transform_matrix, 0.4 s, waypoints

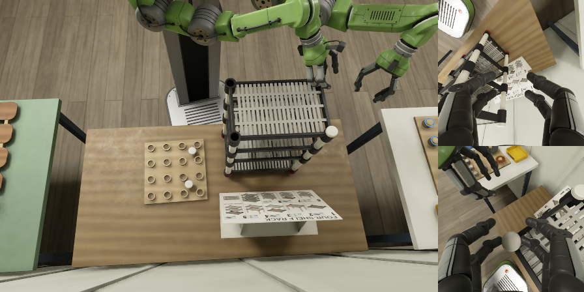R 452 350 485, 43 44 -79, 72 -69 1, 50, tips 18 -33 147, 18 33 147, -18 23 145, -18 -23 145. L 511 500 438, 30 -36 -88, 77 63 0, 52, tips 18 34 147, 18 -34 147, -18 -34 147, -18 34 147. Base. Camera 862 -130 1266, -32 10 -94, 24 97 2
right matrix: 0.542 0.723 0.429 0.452 0.573 -0.691 0.440 0.350 0.614 0.007 -0.789 0.485; gripper: 0.050; thumb: 0.018 -0.033 0.147; index: 0.018 0.033 0.147; middle: -0.018 0.023 0.145; ring: -0.018 -0.023 0.145
left matrix: -0.558 0.773 0.300 0.511 0.682 0.634 -0.364 0.500 -0.472 0.001 -0.882 0.438; gripper: 0.052; thumb: 0.018 0.034 0.147; index: 0.018 -0.034 0.147; middle: -0.018 -0.034 0.147; ring: -0.018 0.034 0.147
base: 0.000 0.000 0.000

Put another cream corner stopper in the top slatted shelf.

right matrix: 0.542 0.723 0.428 0.452 0.573 -0.691 0.441 0.350 0.614 0.006 -0.789 0.495; gripper: 0.069; thumb: 0.019 -0.043 0.147; index: 0.018 0.043 0.147; middle: -0.018 0.027 0.143; ring: -0.018 -0.027 0.143
left matrix: -0.558 0.773 0.300 0.511 0.682 0.634 -0.364 0.499 -0.472 0.001 -0.882 0.438; middle: -0.018 -0.034 0.146; ring: -0.018 0.034 0.146
